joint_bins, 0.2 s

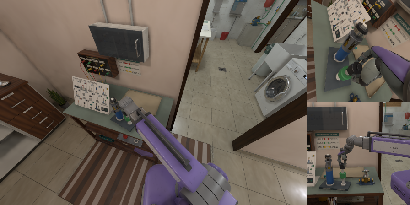R joints -45 92 33 -11 -57 20, 504 426 200, -1 -1 -100, 88 47 -2, 34, tips 13 22 122, 24 71 123, 6 70 122, -8 29 68, -17 30 59. Torso joints 661. Base. Head 4 49. Camera 33 177 864, 65 4 -76, 7 -100 0

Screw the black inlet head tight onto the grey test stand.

114 127 142 83 95 219 51 129 128 128 128 128 128 128 128 128 128 128 127 128 128 127 128 128 128 128 128 128
